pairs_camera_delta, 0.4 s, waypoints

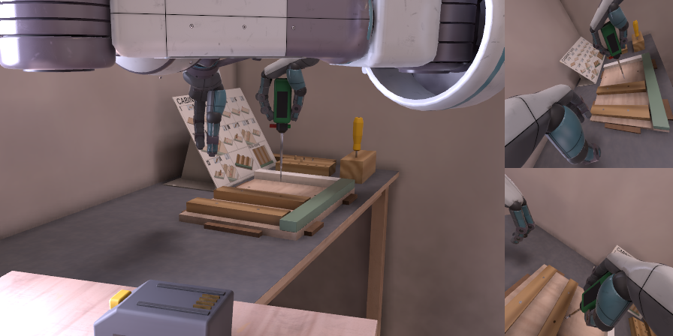R 68 -134 1371, -3 97 25, -89 -14 42, 35, tips 9 27 152, 31 79 154, 8 87 155. L -87 -51 1150, 0 98 21, 19 21 -96, 60, tips 21 -18 154, 29 -98 155, 6 -98 154. Base. Camera 1259, 0 -98 -21

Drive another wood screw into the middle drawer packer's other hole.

R: position x=-2 y=+27 z=-19 rotation rx=-0.4 ry=-0.2 rz=+0.1 grip=-16 thumb thumb_x=+8 thumb_y=+34 thumb_z=-9 index index_x=-2 index_y=-18 index_z=-7 middle middle_x=+0 middle_y=-15 middle_z=-5 | L: position x=+0 y=-1 z=+0 grip=-1 thumb thumb_x=+1 thumb_y=+0 thumb_z=+0 index index_x=+0 index_y=+0 index_z=+0 middle middle_x=+0 middle_y=+0 middle_z=+0 | base forward=+0 left=+0 turn_left=+0.0
